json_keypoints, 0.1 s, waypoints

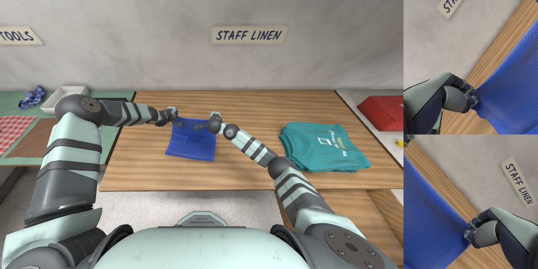R 630 -63 916, 25 -3 -97, 96 -14 26, 1, tips 13 37 101, 15 52 105, 3 50 104, -11 46 103. L 667 153 915, 26 -4 -97, -96 14 -26, 1, tips 14 -35 103, 16 -50 105, 3 -48 104, -11 -44 102. Base. Head 0 55. Camera 128 1 1518, 57 0 -82, 0 -100 0
{"right": {"points": [599.9, -59.2, 1032.0, 620.5, -61.4, 913.3, 640.3, -64.2, 918.6], "thumb": [13.4, 37.3, 101.1], "index": [15.1, 51.7, 105.0], "middle": [3.2, 49.5, 104.5], "ring": [-10.8, 46.1, 102.7]}, "left": {"points": [635.9, 157.0, 1030.6, 656.5, 154.1, 912.0, 676.8, 151.2, 917.5], "thumb": [13.8, -35.1, 102.7], "index": [16.3, -49.9, 105.2], "middle": [3.4, -48.0, 104.1], "ring": [-10.6, -43.9, 102.3]}, "base": [0.0, 0.0, 0.000], "head": [0.000, 0.960]}

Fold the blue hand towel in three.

{"right": {"points": [560.1, -53.2, 1044.0, 580.8, -55.4, 925.4, 600.0, -58.2, 930.5], "thumb": [15.9, 55.8, 91.3], "index": [16.3, 34.6, 98.0], "middle": [3.7, 42.4, 101.3], "ring": [-10.8, 46.3, 102.5]}, "left": {"points": [596.7, 163.0, 1040.8, 617.1, 160.0, 922.2, 636.3, 157.3, 927.2], "thumb": [16.1, -57.2, 90.7], "index": [17.1, -34.1, 98.4], "middle": [4.3, -41.7, 101.4], "ring": [-10.6, -44.2, 102.4]}, "base": [0.1, 0.1, 0.000], "head": [0.000, 0.957]}
